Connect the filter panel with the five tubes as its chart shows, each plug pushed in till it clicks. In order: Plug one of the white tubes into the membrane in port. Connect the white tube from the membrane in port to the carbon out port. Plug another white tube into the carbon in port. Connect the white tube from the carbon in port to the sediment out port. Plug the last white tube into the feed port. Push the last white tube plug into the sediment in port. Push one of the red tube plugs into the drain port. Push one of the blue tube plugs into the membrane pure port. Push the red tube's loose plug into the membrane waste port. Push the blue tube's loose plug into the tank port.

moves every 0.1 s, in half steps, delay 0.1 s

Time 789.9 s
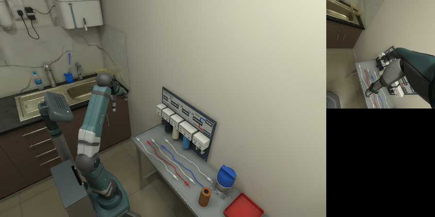C536 R438649461500600500531500595096t515488623i521606624m504606625e416666378

hold
R500498500
R500494500e500494500
R500488500e500486498
R500480500e500478498
R500474500e500474500
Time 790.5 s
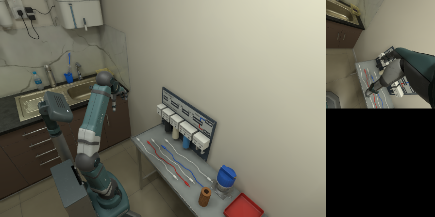C536 R438647461499600500531500595096t515488623i521606624m504606625e416663378

R500468500e500468500
R500462500e500462500
R500456500e500458502
R500452500e501458506
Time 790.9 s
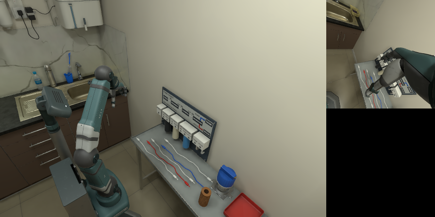C536 R438639461499600500531500595096t515488623i521606624m504606625e416655378

R500450500e503458508
R500456500e502460504
R500462500e500460498
R500460498e500460500
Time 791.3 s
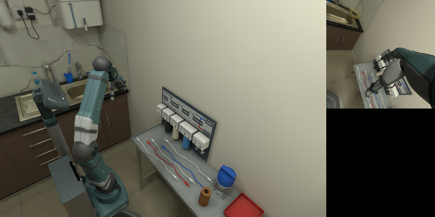C536 R438629461499600500531500595096t515488623i521606624m504606625e417646379

R500460498e500460498
R502462500e500460498
R500460500e500460500
R500460500e500460500
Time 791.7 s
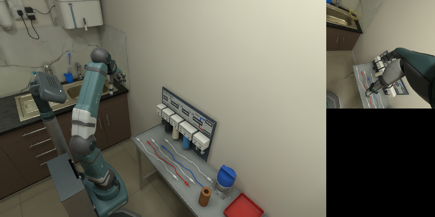C536 R439620460500600500531500595096t515488623i521606624m504606625e417637379

R500460500e500460500
R500460500e500460500
R500462500e500460498
R500460500e500460500
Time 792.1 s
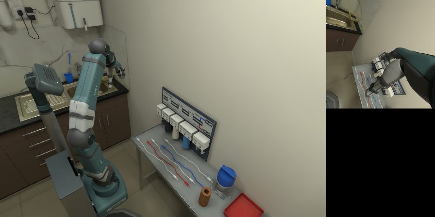C536 R438611460499600500531500595096t515488623i521606624m504606625e417628379

R500458500e500460500
R500460500e500460500
R500462500e500460498
R500462500e500460498
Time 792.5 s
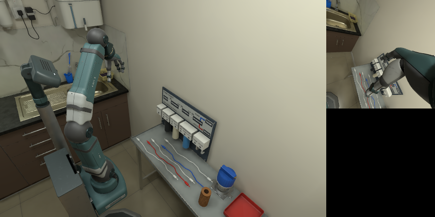C536 R438602461499600500531500595096t515488623i521606624m504606625e417619379

R500458500e500460502
R500458500e500460502
R500460500e500460500
R500460498e500460498
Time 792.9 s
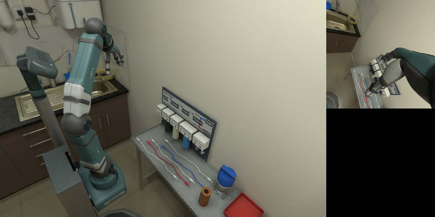C536 R438593461499600500531500595096t515488623i521606624m504606625e417610380

R500462498e498460498
R500460500e500460500
R502460500e500460502
R502462500e500460500
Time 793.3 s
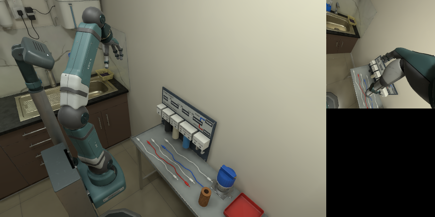C536 R438585460500600500531500595096t515488623i521606624m504606625e417602379

R500460500e500460500
R500458500e500460502
R500462500e500460498
R500462500e498460498
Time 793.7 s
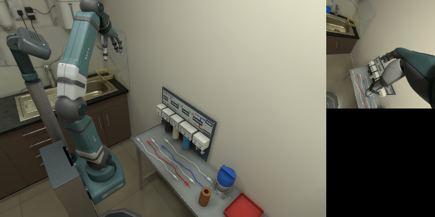C536 R439576461500600500531500595096t515488623i521606624m504606625e417593379

R500458500e500460500
R500458500e500460500
R500460500e500460498
R500458500e500460500
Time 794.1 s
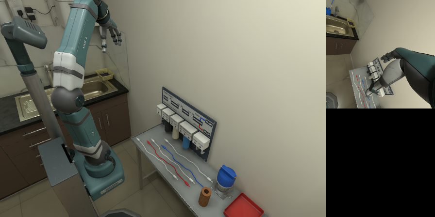C536 R438567461500600500531500595096t515488623i521606624m504606625e417584379

R500460500e500460498
R500460500e500460498
R500458500e500460500
R500460500e500460498
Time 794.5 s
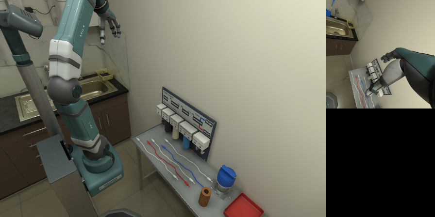C536 R438558461500600500531500595096t515488623i521606624m504606625e417575379

R500466500e497460494
R500472498e495462487
R500478498e497472492
R500486500e500484498
